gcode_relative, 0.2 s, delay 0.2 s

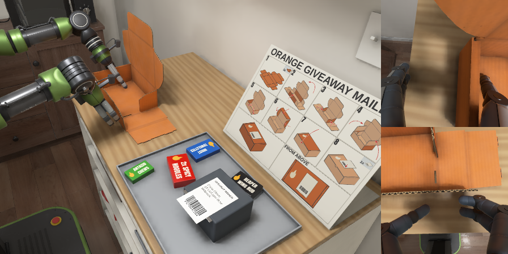R 434 -96 37, 39 1 -92, 4 -100 1, 48, tips 0 -33 129, 12 32 131, -12 33 130. L 558 178 21, 41 7 -91, -1 -100 -8, 126, tips 0 77 145, 12 -74 147, -12 -74 146. Base. Camera 235 -916 624, 41 67 -62, 85 -52 1

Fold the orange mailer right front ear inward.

T1 G91 G1 X6.2 Y6.4 Z1.1 A-1.6 B-0.8 C7.5 S48.3
T2 G91 G1 X0.0 Y0.0 Z0.0 A0.0 B0.0 C0.0 S118.8
T2 M100 (thumb) 0.0 -1.3 0.2
